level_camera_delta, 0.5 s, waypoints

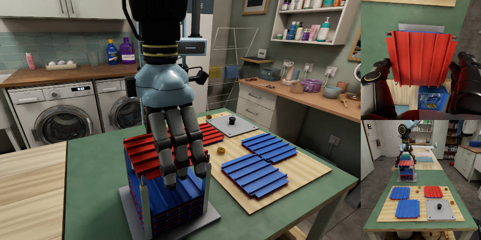R -33 229 343, 0 100 0, 46 0 -89, 144, tips 0 -86 176, 30 98 175, 0 82 179, -30 98 176. Base. Camera 413, 0 44 90, 100 -1 0

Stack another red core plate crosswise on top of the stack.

R501570500500500500485t500512504i500500500m500481504r500500500 B500500500
